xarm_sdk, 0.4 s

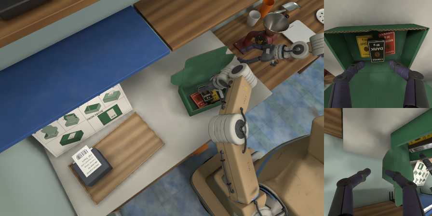R 538 -180 1027, 70 41 -58, -50 86 0, 34, tips 0 -25 146, 0 25 146. L 512 32 957, 30 -7 -95, 23 97 0, 57, tips 0 35 146, 0 -39 146. Base. Camera 249 485 1874, 31 -22 -93, -57 -82 0
right.set_servo_cartesian([537.9, -179.7, 1026.6, 179.8, 54.3, -150.0])
right.set_gripper_position(226)
right.move_thumb(0.0, -25.5, 146.2)
right.move_index(0.0, 24.7, 146.3)
left.set_servo_cartesian([511.6, 32.2, 956.5, 179.9, 17.8, 166.9])
left.set_gripper_position(387)
left.move_thumb(0.0, 34.6, 145.9)
left.move_index(0.0, -39.5, 146.4)
base.move(0.0, 0.0, 0.0)

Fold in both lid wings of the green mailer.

right.set_servo_cartesian([538.3, -179.7, 1026.3, 179.9, 54.2, -150.0])
right.set_gripper_position(229)
right.move_thumb(0.0, -25.7, 145.9)
right.move_index(0.0, 25.0, 146.3)
left.set_servo_cartesian([511.9, 32.3, 964.3, 179.9, 17.7, 167.0])
left.set_gripper_position(428)
left.move_thumb(0.0, 41.2, 145.9)
base.move(0.0, -0.1, 0.0)
